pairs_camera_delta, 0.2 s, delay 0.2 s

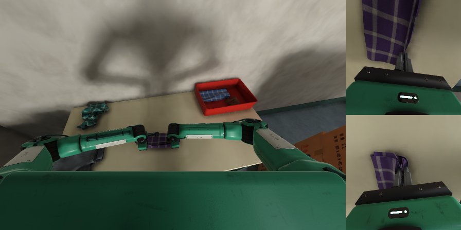R 5 203 815, -1 55 83, 18 82 -54, 5. L -183 214 807, 0 56 83, 7 82 -56, 3. Base. Head 0 54. Camera 815, 0 -58 -82

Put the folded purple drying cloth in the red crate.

R: position x=-2 y=-57 z=-32 rotation rx=+0.2 ry=+0.5 rz=+0.5 grip=+2 | L: position x=-3 y=-57 z=-32 rotation rx=-0.1 ry=-0.1 rz=+0.0 grip=+2 | base forward=+0 left=+0 turn_left=+0.0 | head pan=-0.1 tilt=+0.0
